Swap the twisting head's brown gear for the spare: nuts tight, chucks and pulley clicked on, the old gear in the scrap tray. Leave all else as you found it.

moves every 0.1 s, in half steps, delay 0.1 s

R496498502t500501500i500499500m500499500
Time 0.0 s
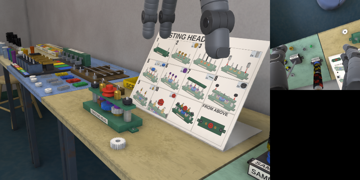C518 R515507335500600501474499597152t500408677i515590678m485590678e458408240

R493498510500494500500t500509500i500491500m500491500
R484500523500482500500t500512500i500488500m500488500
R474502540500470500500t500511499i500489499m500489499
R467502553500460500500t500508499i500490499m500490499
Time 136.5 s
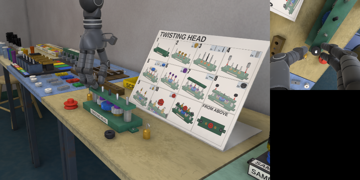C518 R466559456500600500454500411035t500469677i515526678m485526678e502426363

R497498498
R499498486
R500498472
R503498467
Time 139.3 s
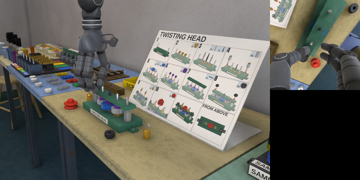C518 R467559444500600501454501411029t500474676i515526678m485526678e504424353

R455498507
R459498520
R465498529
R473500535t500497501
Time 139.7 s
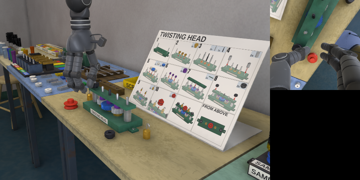C518 R458559445500600500454500411028t500475676i515526678m485526678e503424356

R482500540t500496501e486502538
R499498543t500496501
R514496540
R528498523t500501500
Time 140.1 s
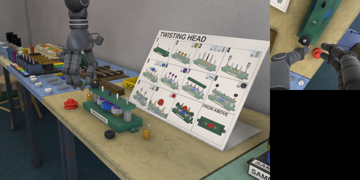C518 R456559453500600500454500411032t500472677i515526678m485526678e500424364

R536498506t500501500
R533498494
R529498484
R528498479
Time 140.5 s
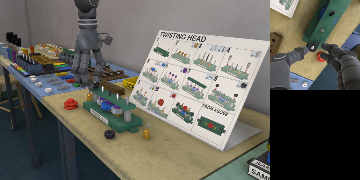C518 R463559455500600500454500411034t500470677i515526678m485526678e501425363

R524498474t500504499
R519498467t500505499
R511498460t500506498e510496466
R493498459t500506498e505494471
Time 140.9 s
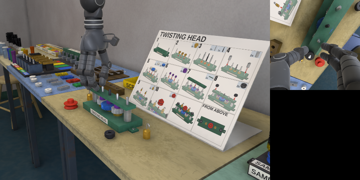C518 R469559449500600500454500411032t500471677i515526678m485526678e504425357

R474498465t500501500
R461498480t500499501
R455498498t500498501
R458500513
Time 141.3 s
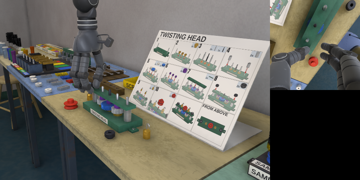C518 R463559443500600501454501411030t500473677i515526678m485526678e504424353

R462500522t500499500
R468498532
R476498539t500496501e485502540
R492498543t500496501
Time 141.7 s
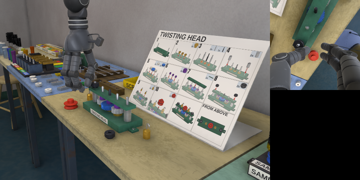C518 R456559448500600500454500411029t500474676i515526678m485526678e502424359

R506498542
R523498529t500499500
R534498517t500501500
R541498509
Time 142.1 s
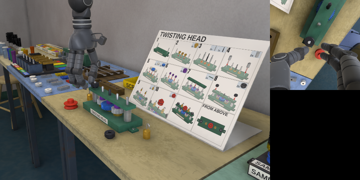C518 R459559455500600500454500411032t500471677i515526678m485526678e500425365

R539498508
R525498505
hold
hold
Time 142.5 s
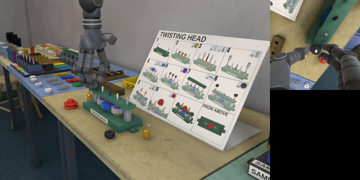C518 R466559456500600500454500411031t500472677i515526678m485526678e501426363

R497498501
R499498497
R500498484e502496488
R503498470
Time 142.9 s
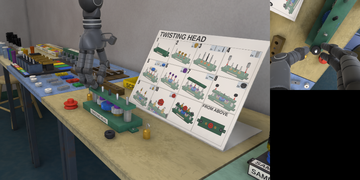C518 R466559456500600500454500411031t500472677i515526678m485526678e501426363

R511498465
R516498463t500502499
R507498458
R490498457t500503499
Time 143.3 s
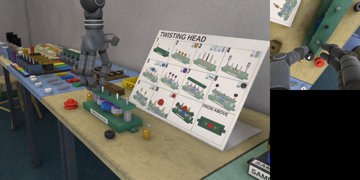C518 R469559448500600501454501411032t500471677i515526678m485526678e503425356

R469498469t500501500
R455500486e493494508
R453500506
R455500518
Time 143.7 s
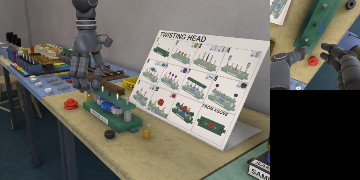C518 R463559443500600500454501411031t500473677i515526678m485526678e504424353

R464498530t500498500
R472500537
R486500545t500495501
R501498547
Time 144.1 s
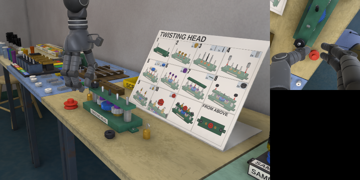C518 R456559449500600500454500411029t500474676i515526678m485526678e501424360

R522498535t500496501
R537498521t500500501e503504499
R542498510t500501500
R541496509
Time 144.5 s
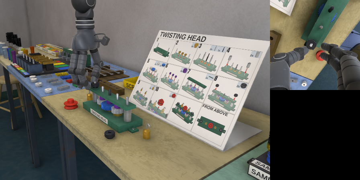C518 R461560455500600500454500411033t500471677i515526678m485526678e500425364

R525498505
hold
hold
hold
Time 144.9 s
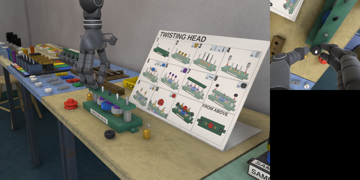C518 R466560456500600500454500411032t500472677i515526678m485526678e501425363

hold
R499498502500504500500t500504500i500496500m500497501
R499498502500508500500t500511500i500489500m500489501
R497498501500518500500t500502500i500499500m500500501
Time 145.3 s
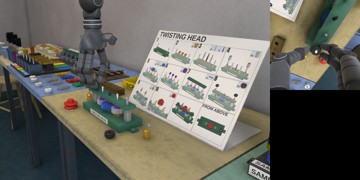C518 R466560456500600500452500412028t500474677i515524678m485525678e501425363

R497498501501530498500t500507497i500494498m500495498
R498498499501552498500t500514493i500489495m500488494
R498498499500570500500t500518493i500486495m500485495e513520501
R497498501500570500500t500517493i500486495m500486495
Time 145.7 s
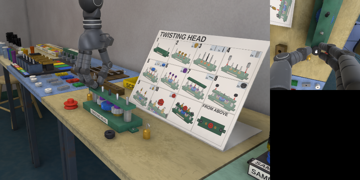C518 R466560456500600500429501430017t500480675i515519677m485521677e503428363

R497496501500558500500t500519492i500485494m500485494
R497496501500552500500t500521490i500483493m500482493
R497496501500552500500t500522490i500482493
R497496501499552497500t500523490i500481493m500481493e506512501
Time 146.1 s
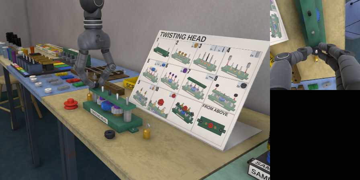C518 R467560456500600500406500466016t500481675i515518677m485521677e505431362

R496496502501552498500
R496496502501554498500
R496496502500554500500
R496496502500552500500e509512500
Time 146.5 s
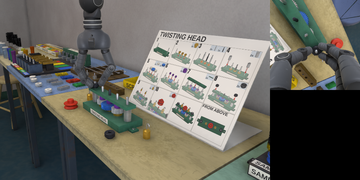C518 R466560455500600500400500504016t500481675i515518677m485520677e507434362

R496496502501552498500
R496496502501552498500
R498496503500552500500
R498496503500552500500
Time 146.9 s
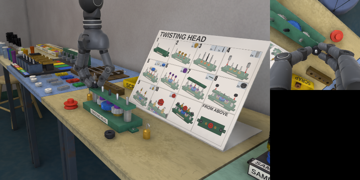C518 R466560455500600499409500541016t500481675i515518677m485520677e509437362

R498496503501552498500e507514499
R498496503501552498500
R498496503501552498500e497492498
R498496503501552498500e487476499
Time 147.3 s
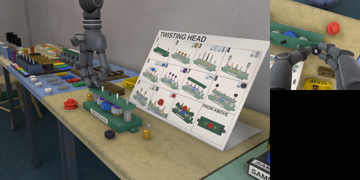C518 R466560455500600499430500572016t500481675i515518677m485520677e511440362

R498496503501552498500e491484500
R500496504501552498500
R500496504502554501500
R500496504503554499500
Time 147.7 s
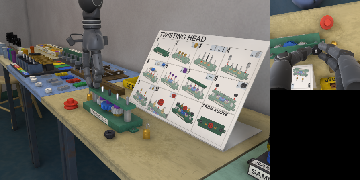C518 R466560455500600499462501593016t500480676i515518677m485520677e509438362

R500496504501552498500e507512499
R500496504501552498500e497496501
R500496504501552498500e487476499
R501496503501552498500e489480499
